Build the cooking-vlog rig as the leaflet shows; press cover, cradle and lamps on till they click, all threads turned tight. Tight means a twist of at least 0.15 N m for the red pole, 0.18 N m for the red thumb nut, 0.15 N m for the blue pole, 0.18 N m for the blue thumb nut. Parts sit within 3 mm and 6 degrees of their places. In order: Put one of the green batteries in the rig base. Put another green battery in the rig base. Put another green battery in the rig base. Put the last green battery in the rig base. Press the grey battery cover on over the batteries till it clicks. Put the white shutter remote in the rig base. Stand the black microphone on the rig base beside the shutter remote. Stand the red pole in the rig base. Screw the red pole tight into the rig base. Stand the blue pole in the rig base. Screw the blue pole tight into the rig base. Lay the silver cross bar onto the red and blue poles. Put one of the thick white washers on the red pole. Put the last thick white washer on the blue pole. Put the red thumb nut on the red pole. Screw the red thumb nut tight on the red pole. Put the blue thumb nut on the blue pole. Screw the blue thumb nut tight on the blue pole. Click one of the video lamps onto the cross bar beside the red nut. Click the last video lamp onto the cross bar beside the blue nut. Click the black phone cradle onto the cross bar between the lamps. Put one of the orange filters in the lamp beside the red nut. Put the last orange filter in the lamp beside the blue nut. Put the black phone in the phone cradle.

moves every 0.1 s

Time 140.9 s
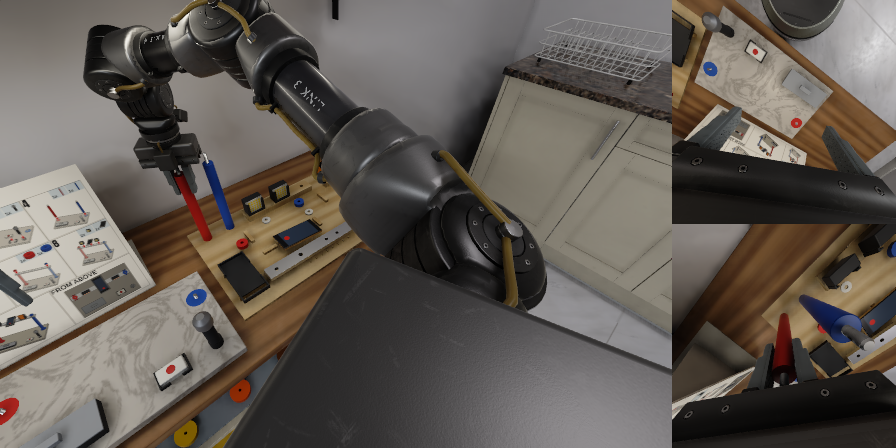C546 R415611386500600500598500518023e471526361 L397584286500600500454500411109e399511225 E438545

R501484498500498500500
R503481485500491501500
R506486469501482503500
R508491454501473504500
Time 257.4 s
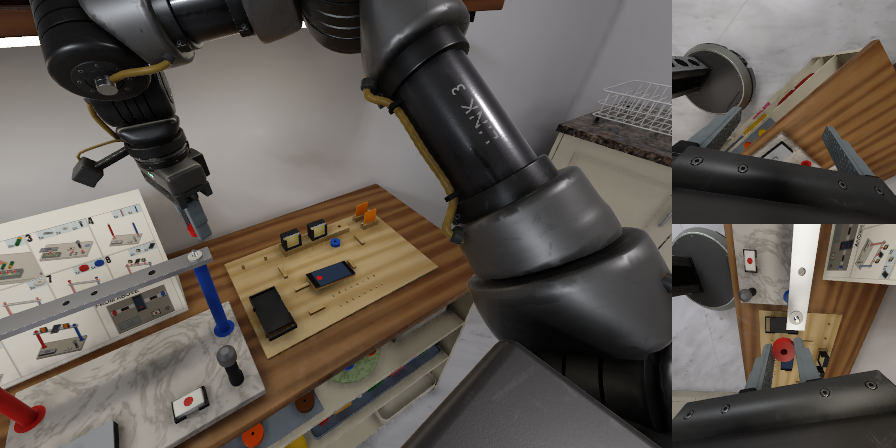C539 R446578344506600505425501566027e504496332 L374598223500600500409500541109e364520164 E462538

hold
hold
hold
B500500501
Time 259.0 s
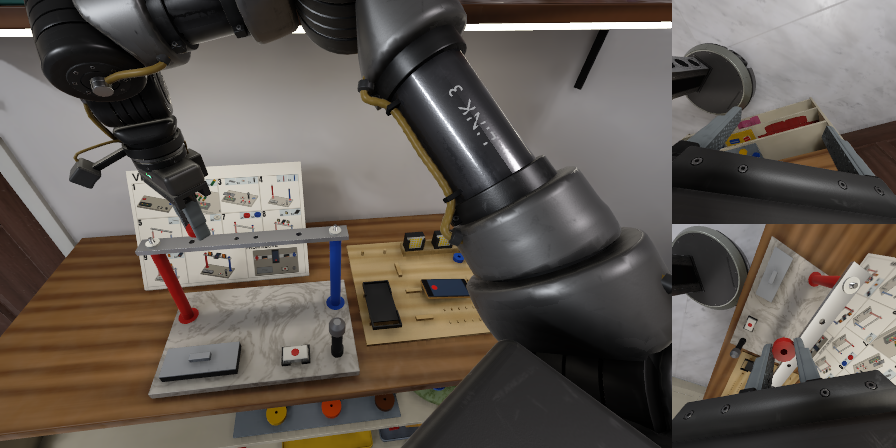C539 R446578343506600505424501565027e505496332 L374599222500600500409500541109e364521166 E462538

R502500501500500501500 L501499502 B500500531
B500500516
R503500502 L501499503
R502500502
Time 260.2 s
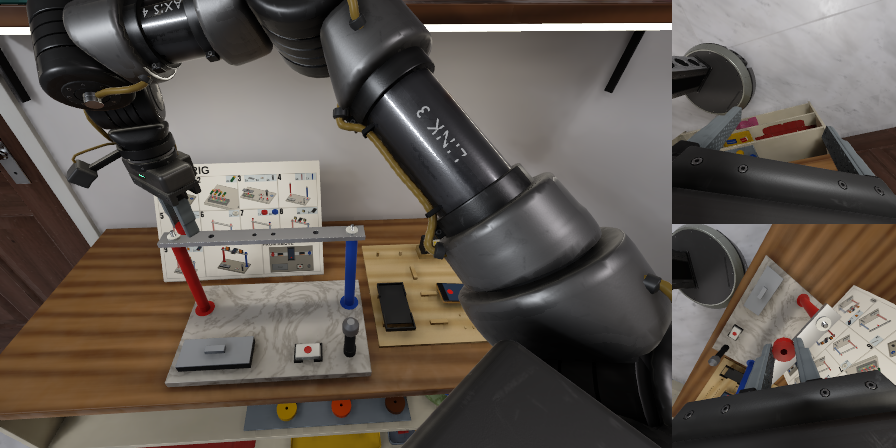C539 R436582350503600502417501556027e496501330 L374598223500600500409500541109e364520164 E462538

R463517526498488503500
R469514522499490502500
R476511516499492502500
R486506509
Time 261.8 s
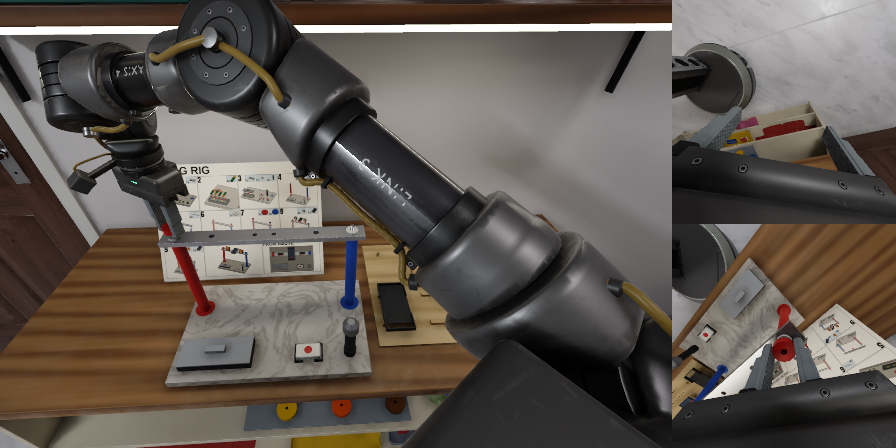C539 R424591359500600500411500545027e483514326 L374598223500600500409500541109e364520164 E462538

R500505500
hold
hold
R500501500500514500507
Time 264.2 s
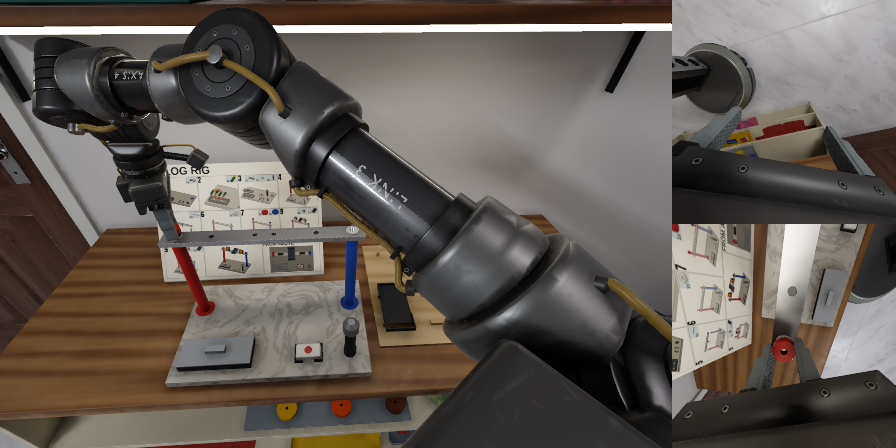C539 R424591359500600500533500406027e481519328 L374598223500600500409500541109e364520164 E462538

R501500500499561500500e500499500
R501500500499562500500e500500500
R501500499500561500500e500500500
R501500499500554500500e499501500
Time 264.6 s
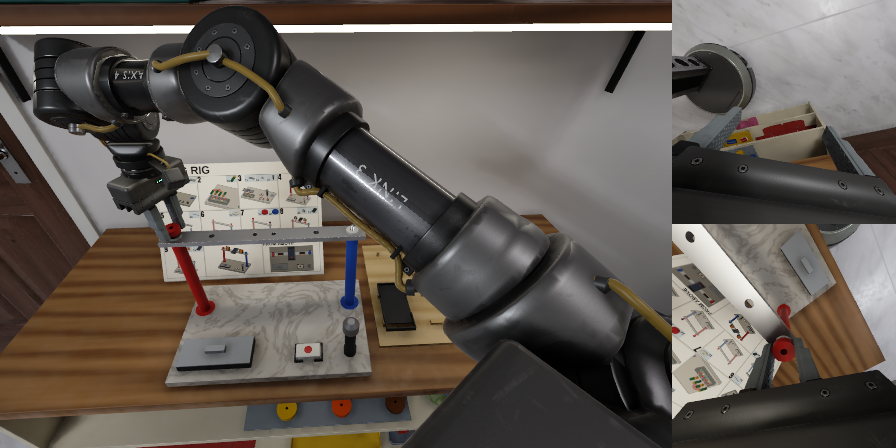C539 R424591359500600500455500411027e481519328 L374598223500600500409500541109e364520164 E462538

R501500499500541500510e500500500
R501500499500511500509
R500500500500482500500
R500499501500456500500
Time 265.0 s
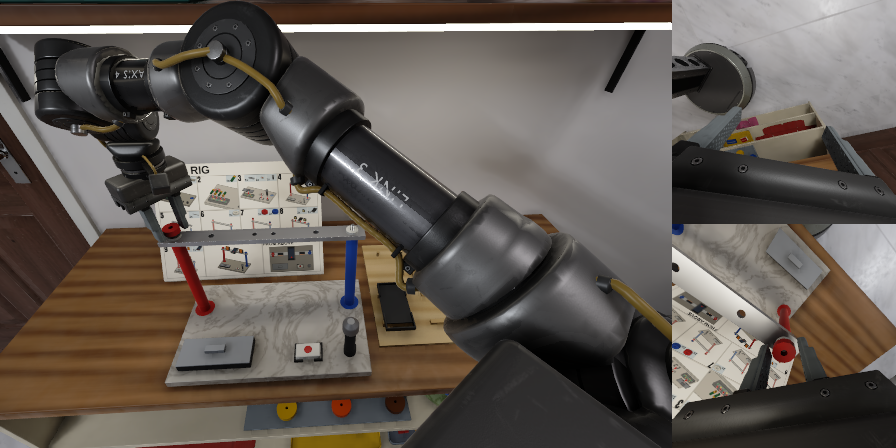C539 R424591359500600500443500418036e481518328 L374598223500600500409500541109e364520164 E462538

R500500500500444499500
R501500500500439499500e502494498
R500500500500437500500e499498499
R500500500499437500500e500501501
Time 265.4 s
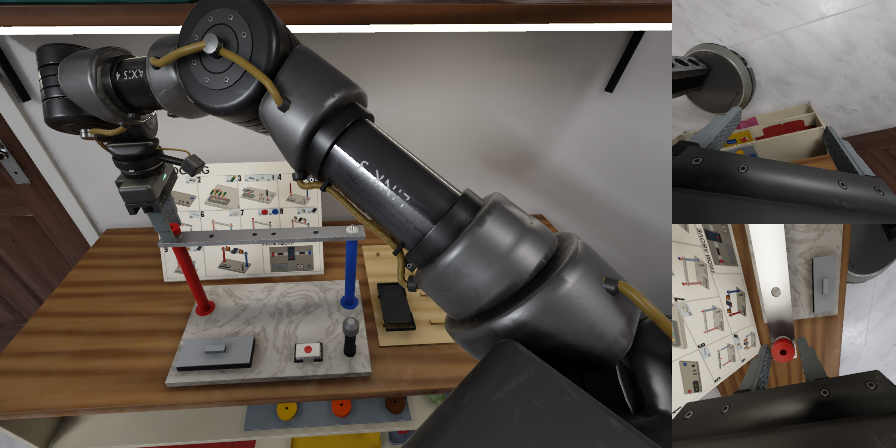C539 R424591359500600500527500404036e482516327 L374598223500600500409500541109e364520164 E462538

R500500500500437500500e500500501
R500500500500437500500e500500500
R500499500500436500500e501499500
R500499500500436500500e501500500
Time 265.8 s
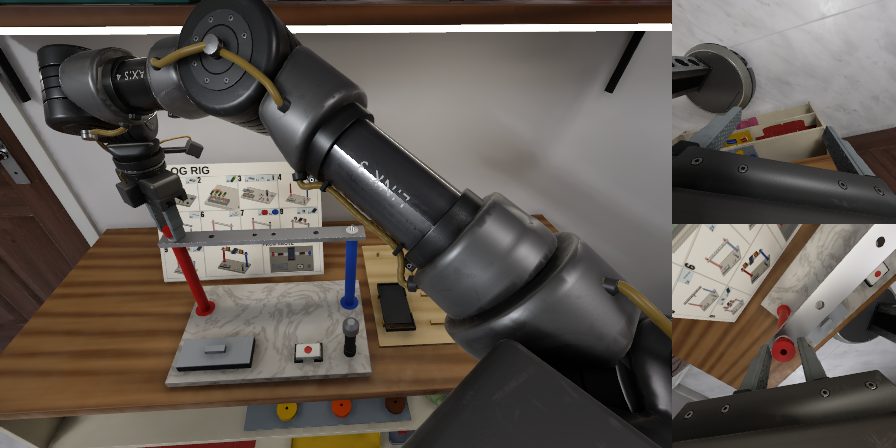C539 R424592359500600500589500455036e482516327 L374599223500600500409500541109e364520164 E462538

R500499500500437500500e501500500
R501500500500437500500e500500500
R501500500500437500500e500500500
R500500500500437500500e500500500
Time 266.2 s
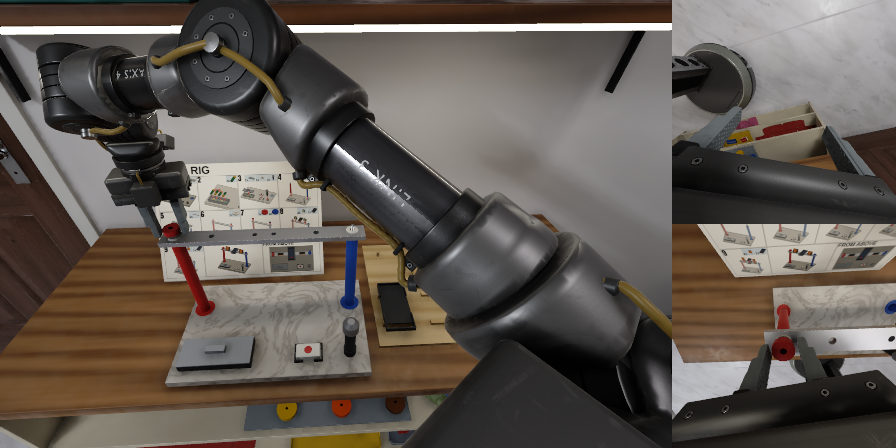C539 R424591359500600500597500525036e482515327 L374598223500600500409500541109e364520164 E462538

R500500500500436500500e500500500
R500500500500437500500e501499500
R500500500500436500500e502499501
R500500500500436500500e501500501
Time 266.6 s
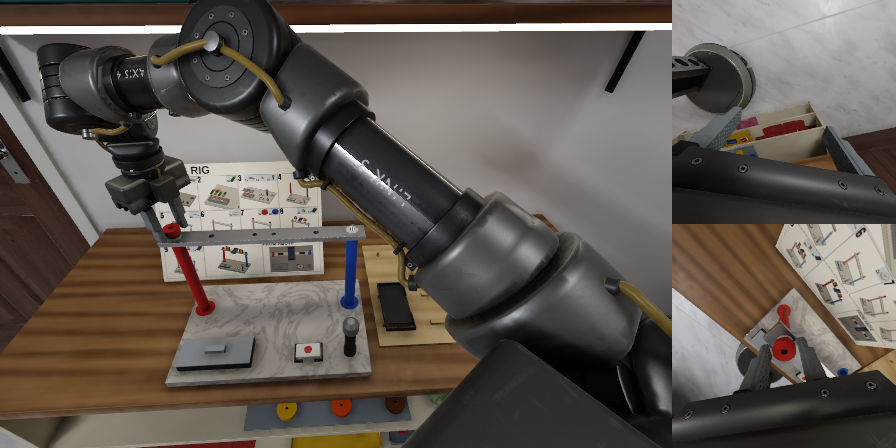C539 R424591359500600500536500593036e482515327 L374598223500600500409500541109e364520164 E462538

R500500500500437500500e501500501
R500500500500437500500e500500500
R500500500500436500500e501499500
R500500500500436500500e500499500
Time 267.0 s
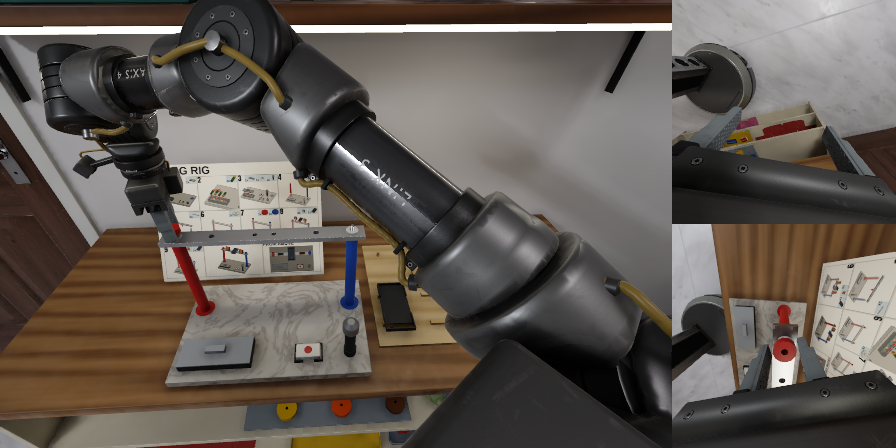C539 R424591358500600500455500589036e483515327 L374598223500600500409500541109e364520164 E462538

R501500500500437500500e500500500
R501500501500446500500
R501500500500459500489
R500499500500489500500
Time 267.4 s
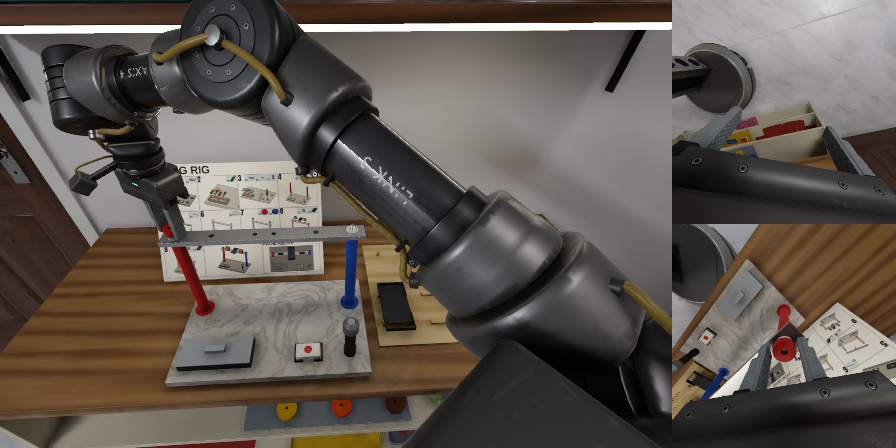C539 R424591358500600500410500544036e483514327 L374598223500600500409500541109e364520164 E462538

R500499500500518500500
R500500500500543500500
R501500500500556500500
R501500500500563500500
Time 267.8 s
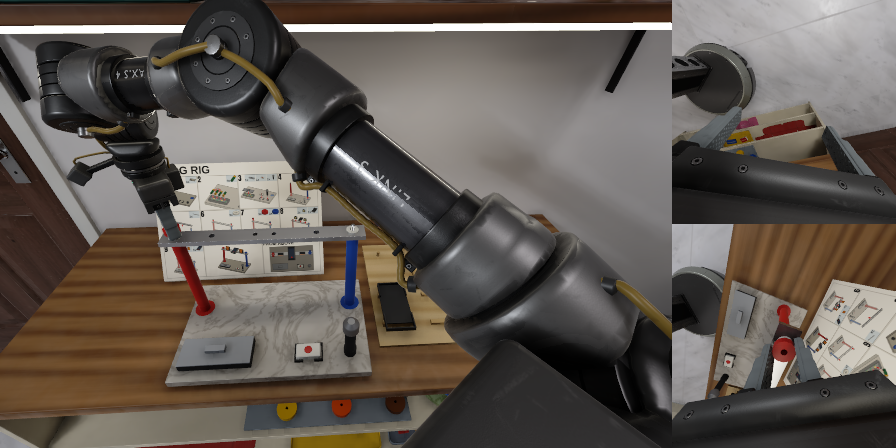C539 R424591359500600500447500585029e482516327 L374598223500600500409500541109e364520164 E462538

R501500500500564500496e495510501
R501500500500564500500e498505501
R501500499500563500500e500500500
R501500499500563500500e500499500
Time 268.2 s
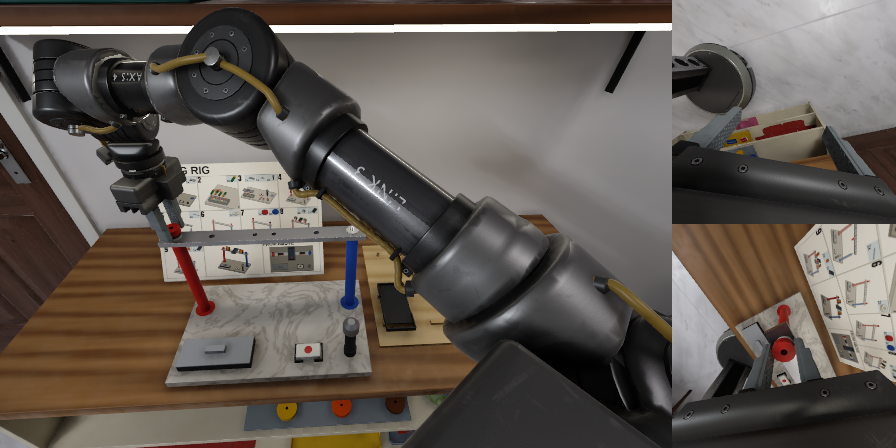C539 R424591359500600500528500596029e481519327 L374598223500600500409500541109e364520164 E462538

R501500499500563500500e500500500
R501500500500563500500e501499500
R501500499500563500500e501499500
R501500499500563500500e500499500
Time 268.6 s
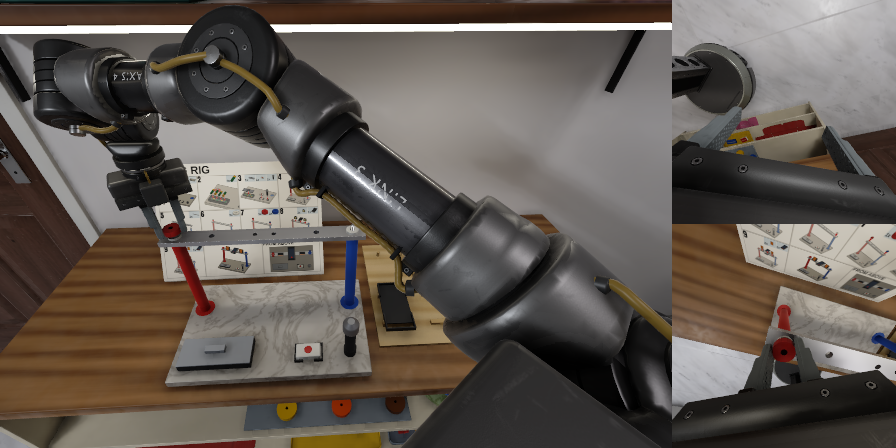C539 R424591359500600500590500544029e481519327 L374598223500600500409500541109e364520164 E462538

R501500499500564500500e499501500
R501500499500564500500e499500500
R501500499500564500500e500500500
R501500499500563500500e500500500
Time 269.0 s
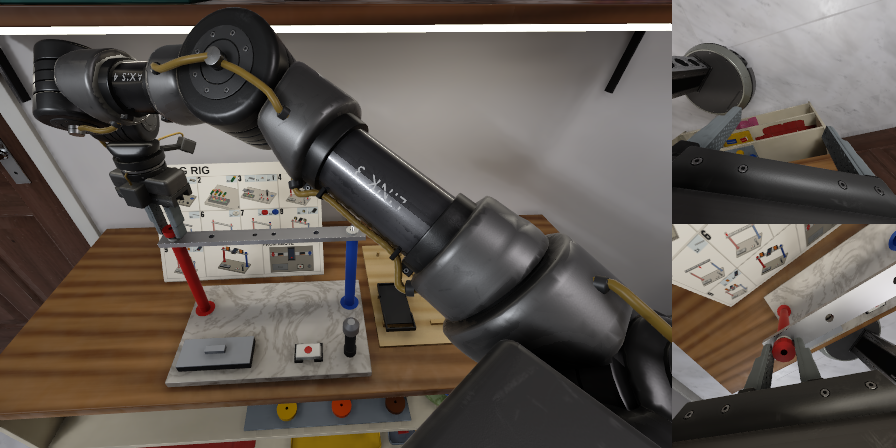C539 R424592359500600500593500464029e481519327 L374598223500600500409500541109e364520164 E462538

R501500499500563500500e499499499
R500500499500564500500e500500500
R500500499500564500500e500500500
R500500500500564500500e501500500
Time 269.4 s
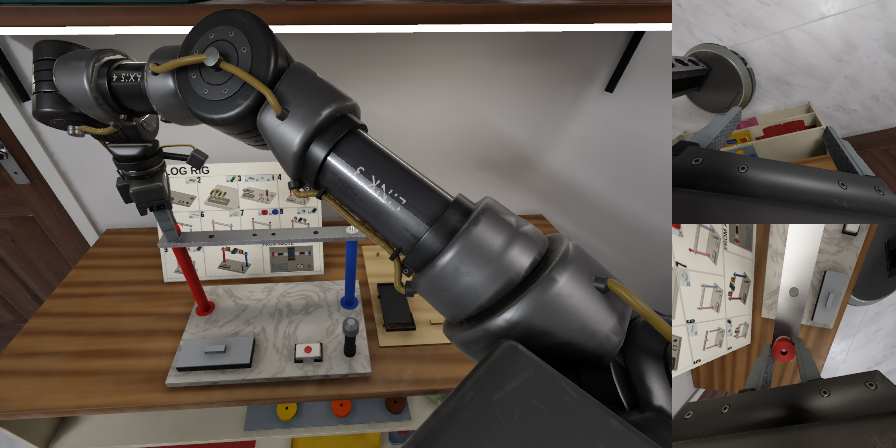C539 R424592359500600500545500411029e481519327 L374598223500600500409500541109e364520164 E462538

R500500500500563500500e501499500
R500500500500564500500e500500500
R500500500500562500500e500501500
R500500500500554500500
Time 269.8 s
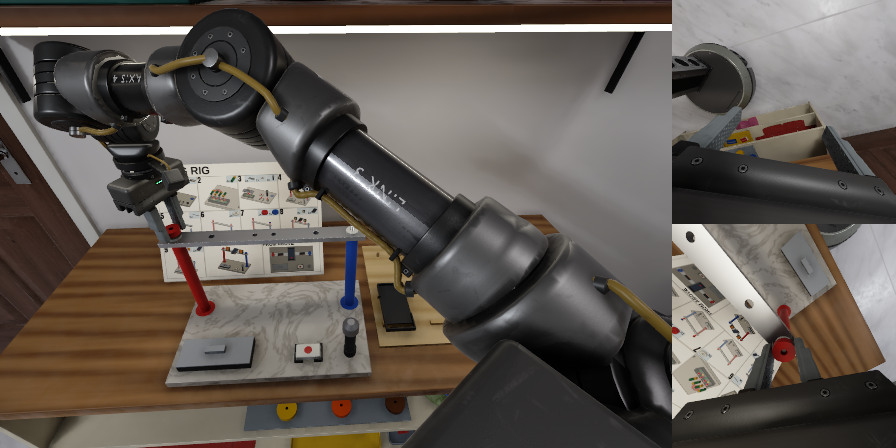C539 R424592359500600500455500411029e480519327 L374598223500600500409500541109e364520164 E462538

R501500500500543500500e501501501
R501500500500526500500
hold
R500500500500503500500
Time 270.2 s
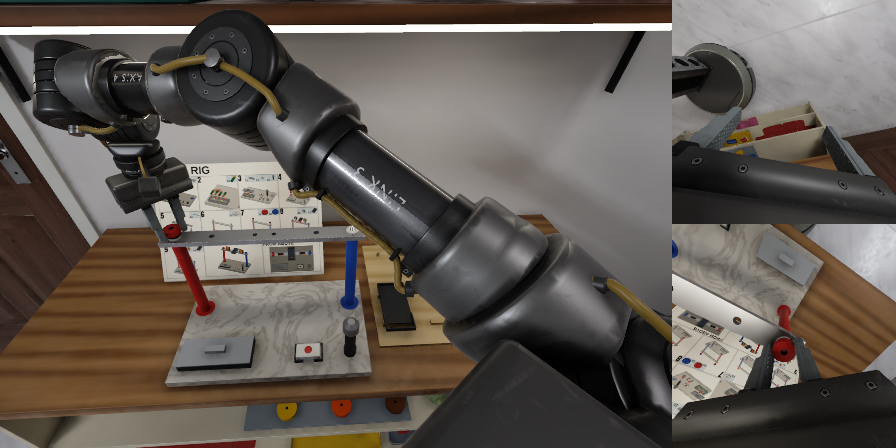C539 R424592359500600500430500428029e481519327 L374598223500600500409500541109e364520164 E462538

hold
hold
hold
R501500500500485500510
R501500500500468500508
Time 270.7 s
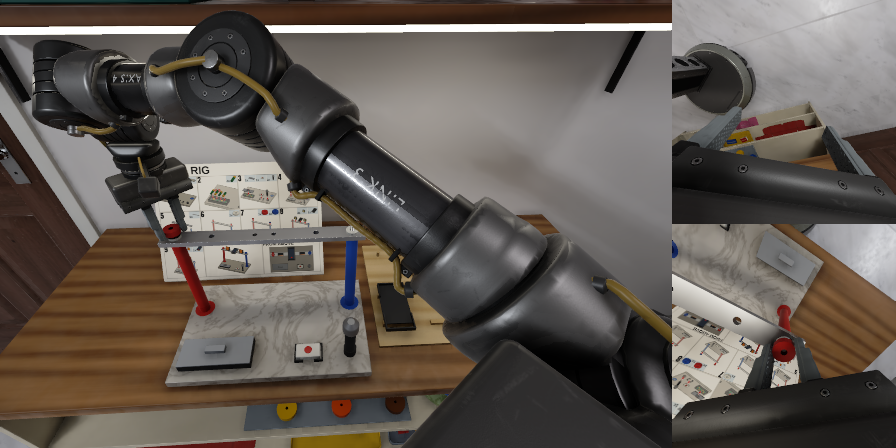C539 R424592359500600500433500426029e480519327 L374598223500600500409500541109e364520164 E462538

R501500500500450500500
R500499500500441500500e505491499
R500499500500436500500e504495500
R500499500500434500500e501500500
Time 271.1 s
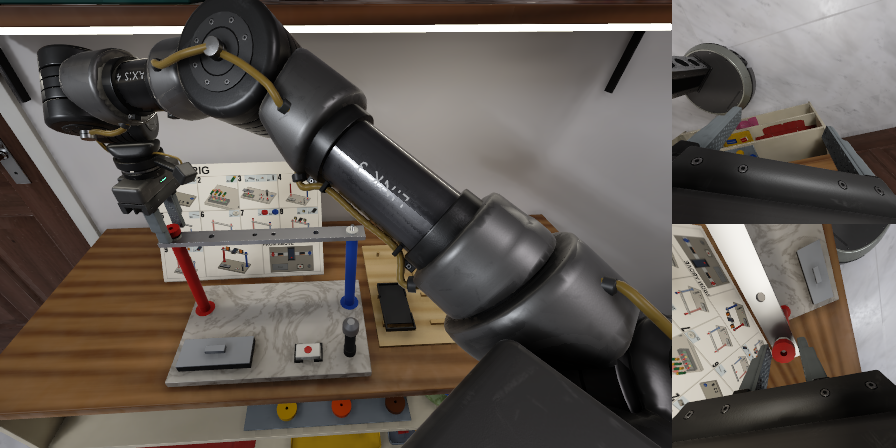C539 R424592359500600500499500400037e482516327 L374598223500600500409500541109e364520164 E462538

R500500501500433500500e502500501
R500500500500434500500e500500500
R500500500500434500500e501498500
R500499500500434500500e501499500
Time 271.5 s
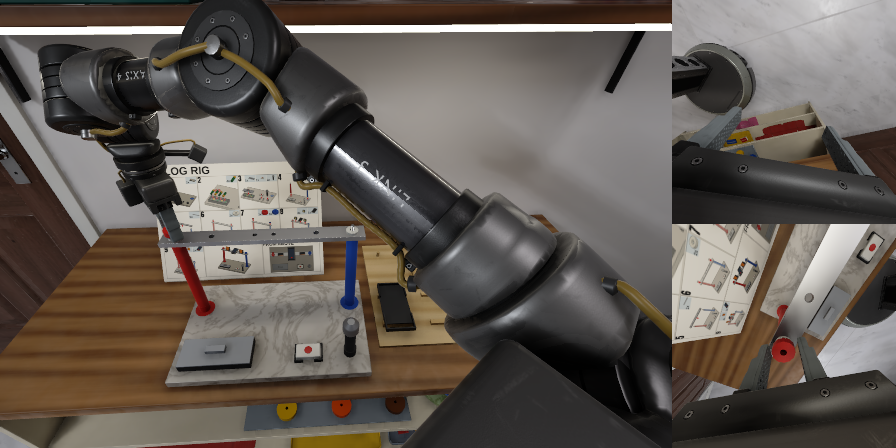C539 R424592359500600500576500435037e482516327 L374598223500600500409500541109e364520164 E462538

R500500500500433500500e501499500
R501500500500433500500e501500500
R501500500500433500500e501500500
R500500500500434500500e500500500
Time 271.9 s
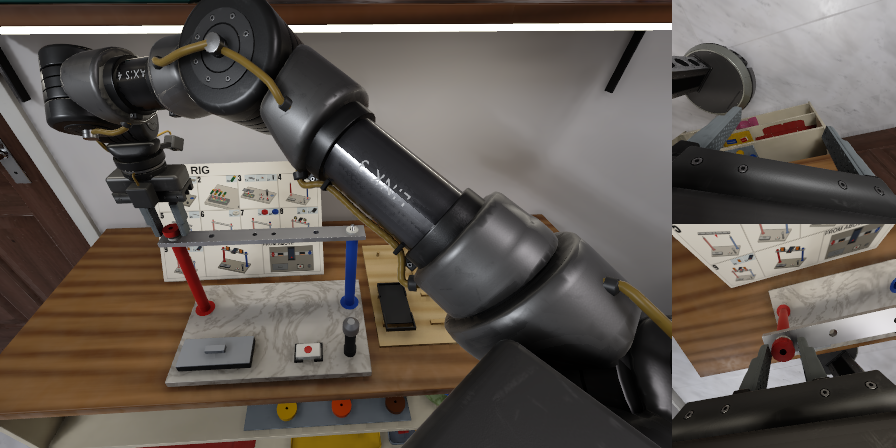C539 R424591359500600500599500517037e482515327 L374598223500600500409500541109e364520164 E462538

R500500500500434500500e500500500
R500500500500433500500e500501501
R500500500500433500500e500501501
R500499500500433500500e500500500
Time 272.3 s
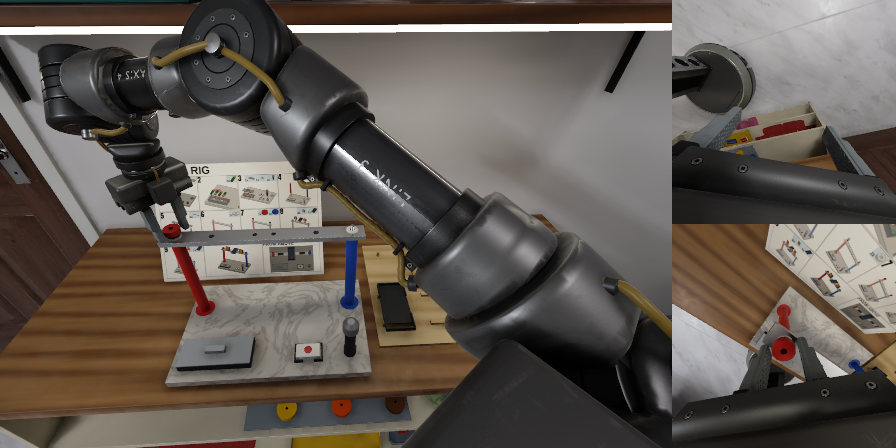C539 R424592359500600500550500586037e482516327 L374598223500600500409500541109e364520164 E462538

R501500500500433500500e501499500
R501500500500434500500e501499500
R500500500500434500500e501499500
R500500500500435500500e500499500
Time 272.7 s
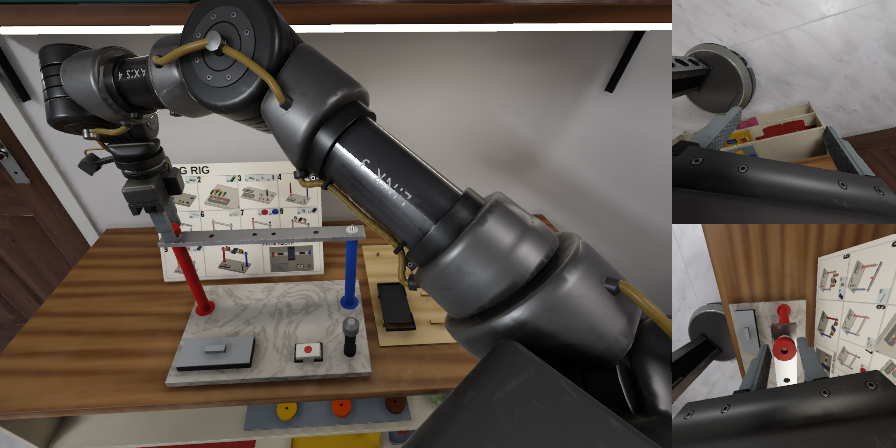C539 R424592359500600500466500594037e483515327 L374598223500600500409500541109e364520164 E462538

R500500500500442500500e500500500
R500500500500455500489
R500500500500486500500
R500499500500517500500
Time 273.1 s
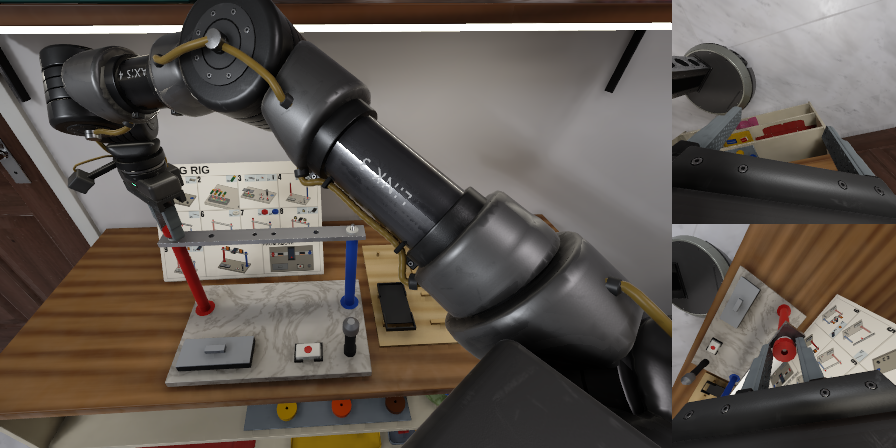C539 R424592359500600500420500560032e483515327 L374598223500600500409500541109e364520164 E462538

R501500500500544500500
R501500500500557500500
R501500500500563500495e495510501
R501500500500563500500e498504501
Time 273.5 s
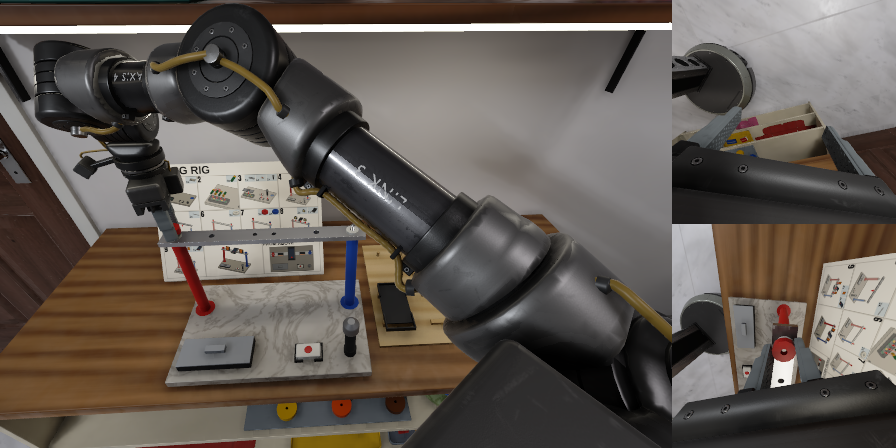C539 R424592359500600500475500597029e481519327 L374598223500600500409500541109e364520164 E462538

R501500500500563500500e501501501
R501500500500564500500e500501500
R501500500500563500500e500500500
R501500500500563500500e501500501
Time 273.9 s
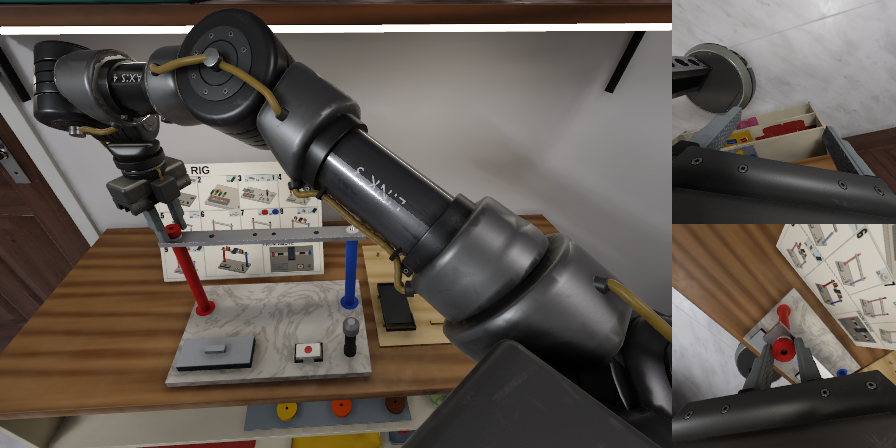C539 R424592359500600500554500584029e481519327 L374598223500600500409500541109e364520164 E462538

R501500500500563500500e501500501
R501500500500563500500e500501500
R501500500500564500500e501499500
R501500500500564500500e501499500
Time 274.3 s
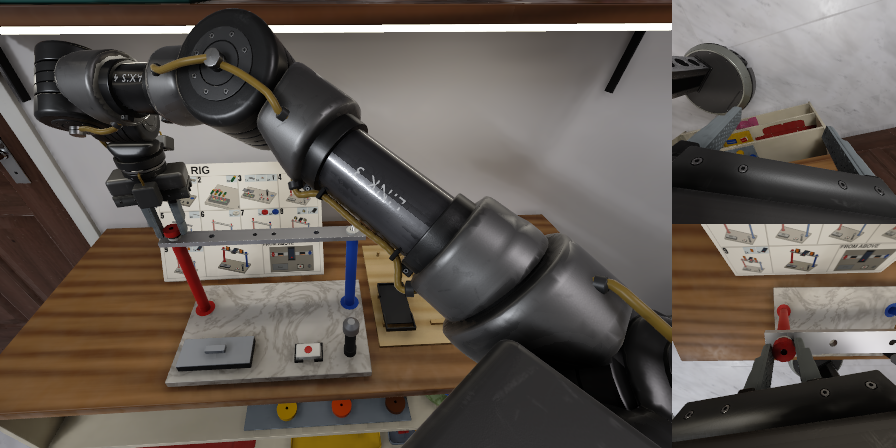C539 R424592359500600500598500517029e481519327 L374598223500600500409500541109e364520164 E462538

R501500500500564500500e500500501
R501500500500564500500e500501501
R501500500500564500500e500500501
R501500500500564500500e500500500
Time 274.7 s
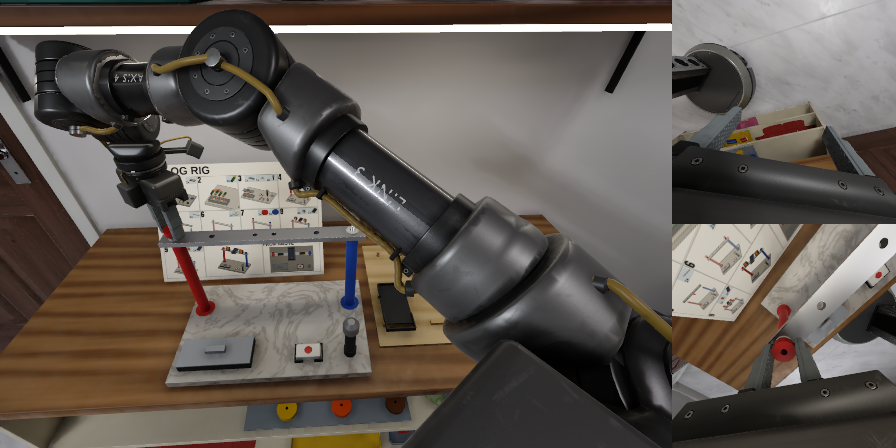C539 R424592359500600500579500439029e481519328 L374598223500600500409500541109e364520164 E462538

R501500500500564500500e500500500
R501500500500564500500e500500500
R501500500500564500500e500499500
R501500500500563500500e499499500
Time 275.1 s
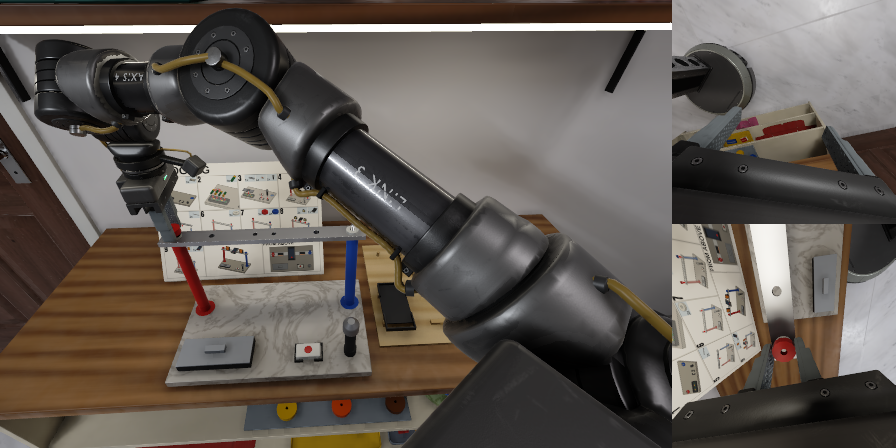C539 R424592359500600500507500400029e481519328 L374598223500600500409500541109e364520164 E462538

R501500500500563500500e499500500
R501500500500562500500e500499500
R501500500500555500500e500499500
R501500500500541500510
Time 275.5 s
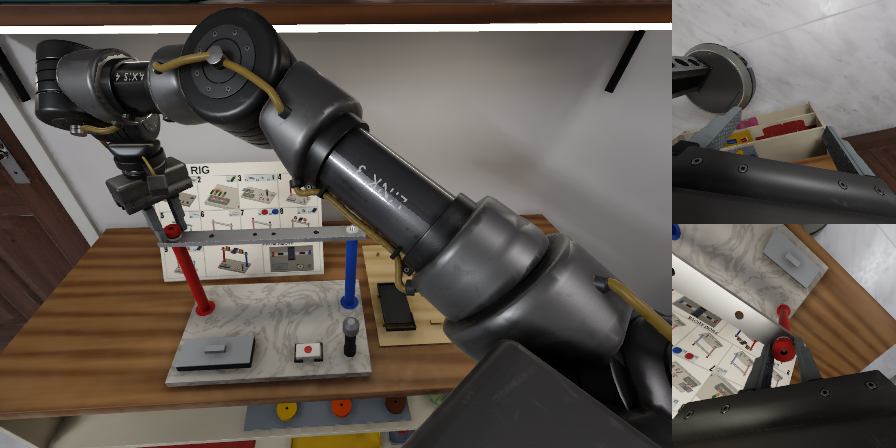C539 R424592359500600500433500426029e481519328 L374598223500600500409500541109e364520164 E462538

R501500500500511500508
R501500500500482500500
R501499500500457500500
R500499499500444500500
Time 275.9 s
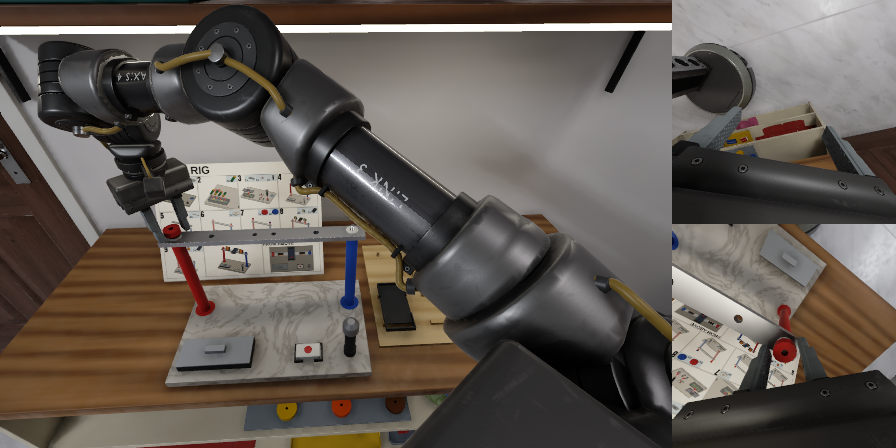C539 R424592359500600500441500419037e482518328 L374598223500600500409500541109e364520164 E462538

R500499499500438500500e502492497
R500500499500437500500e501497499
R500500501500437500500e500500500
R500500501500437500500e500499500
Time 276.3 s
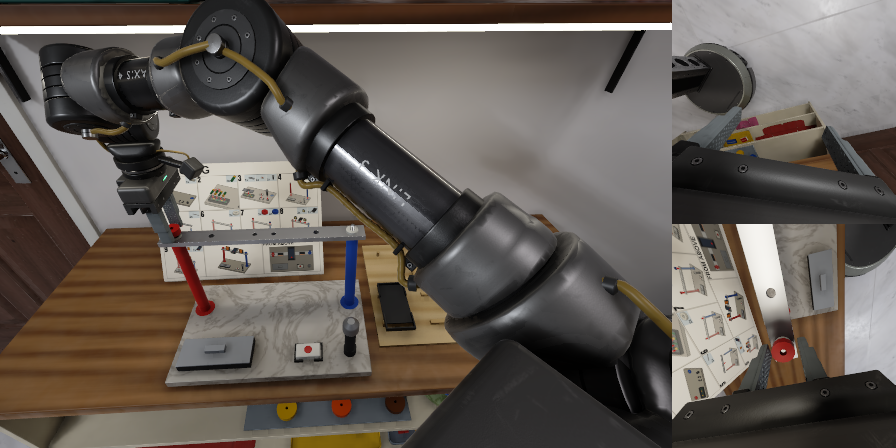C539 R424592359500600500519500402037e482516327 L374598223500600500409500541109e364520164 E462538

R500500500500437500500e501500500
R500500499500436500500e500500499
R500500500500437500500e500501500
R500500500500437500500e500500500
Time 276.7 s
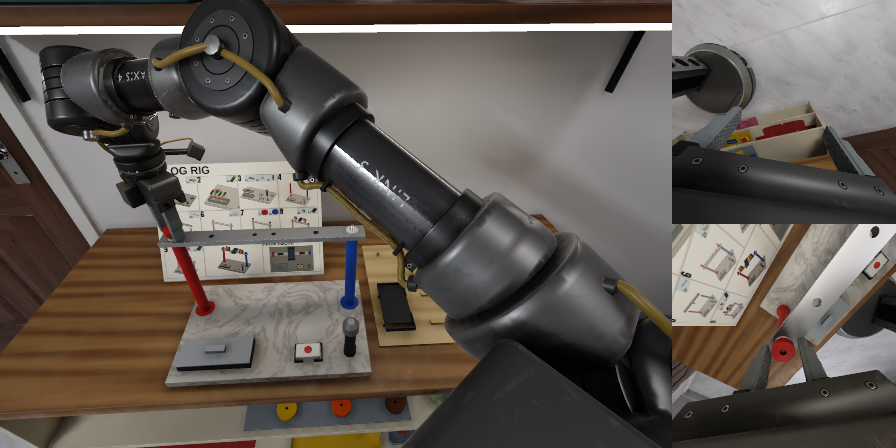C539 R424592359500600500586500448037e482516327 L374598223500600500409500541109e364520164 E462538

R500500500500437500500e501500500
R501500500500436500500e501500500
R501499500500437500500e501500500
R500499500500437500500e501500500
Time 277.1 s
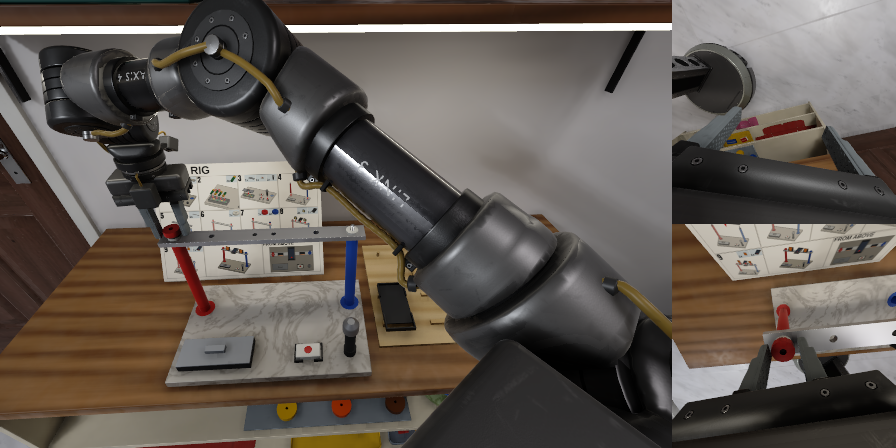C539 R424592359500600500596500528037e482516327 L374598223500600500409500541109e364520164 E462538

R500500500500437500500e502500501
R500500500500437500500e501499500
R500500500500437500500e501500501
R500500500500437500500e500500500
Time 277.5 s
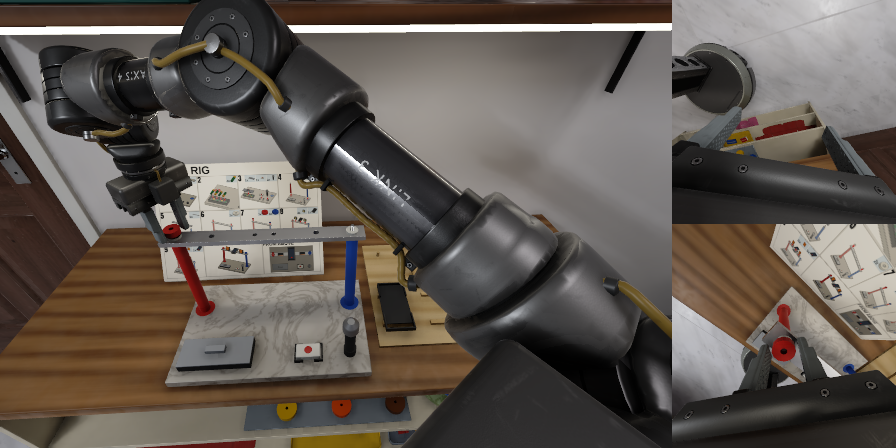C539 R424592359500600500544500590037e482516327 L374598223500600500409500541109e364520164 E462538

R500500500500437500500e501500501
R500500501500437500500e501499500
R500499501500437500500e501500500
R500500500500437500500e500501500
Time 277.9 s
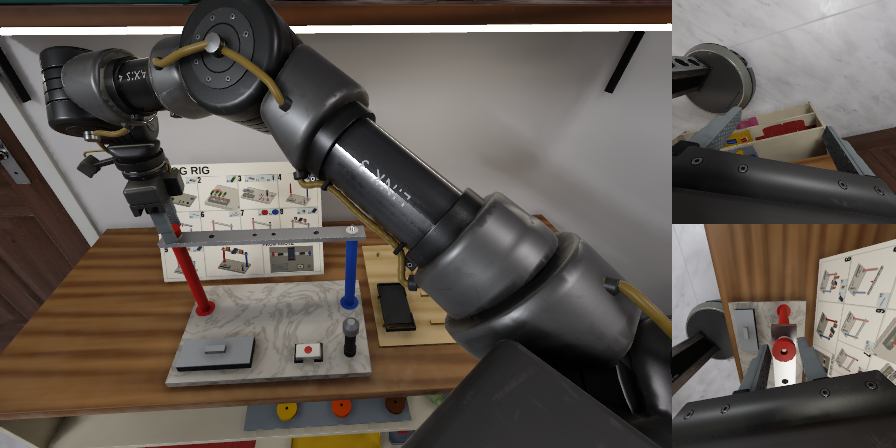C539 R424592359500600500473500596037e482516327 L374598223500600500409500541109e364520164 E462538

R501500500500445500500e500501501
R501500500500455500500
R500500500500474500500
hold
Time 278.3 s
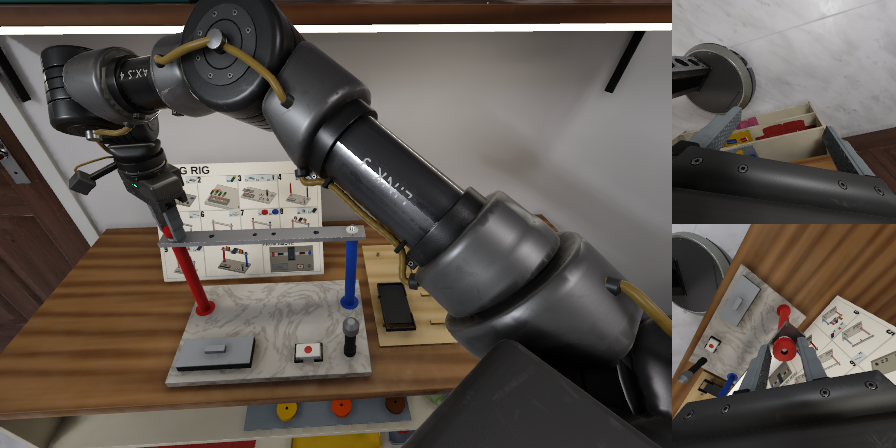C539 R424592359500600500418500558037e483515327 L374598223500600500409500541109e364520164 E462538

hold
hold
R501500500500515500488
R501500500500531500500
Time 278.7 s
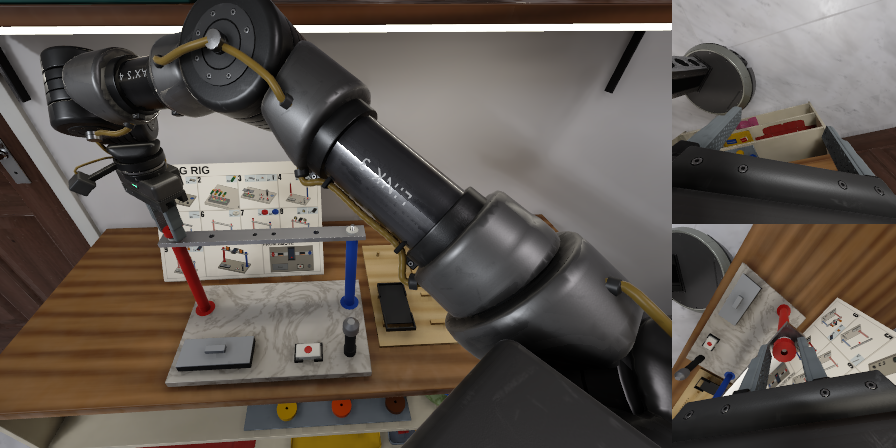C539 R424592359500600500419500558037e483515327 L374598223500600500409500541109e364520164 E462538

R500500500500549500500
R500500499500559500500
R500500499500565500500e495510500
R500500500500566500495e499504500
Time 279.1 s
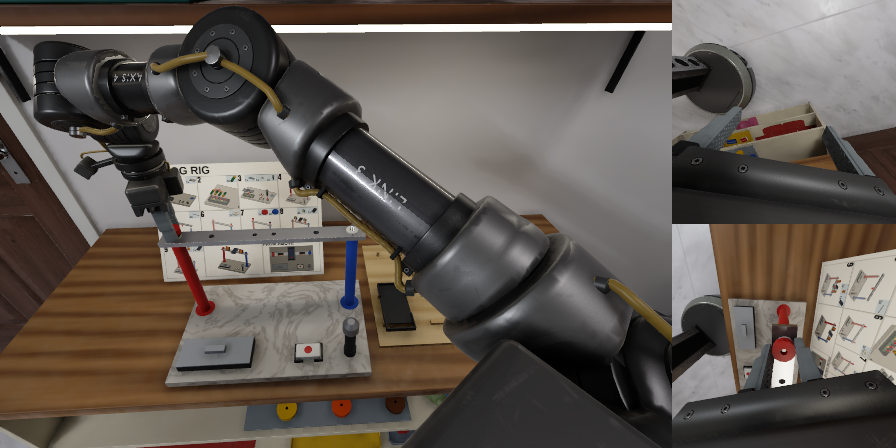C539 R424592359500600501477500597029e481519327 L374598223500600500409500541109e364520164 E462538

R500500500500566500500e499501499
R500500500500566500500e500501500
R500500500500567500500e500501500
R500500500500567500500e500500500
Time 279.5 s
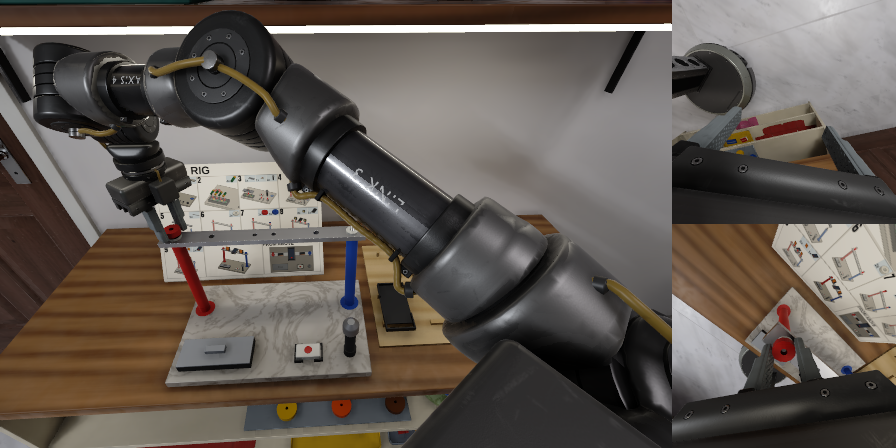C539 R424592359501600500559500580029e480520327 L374598223500600500409500541109e364520164 E462538

R500500500500567500500e501500500
R500500500500567500500e500500500
R500500500500566500500e502500501
R500500500500566500500e501500501
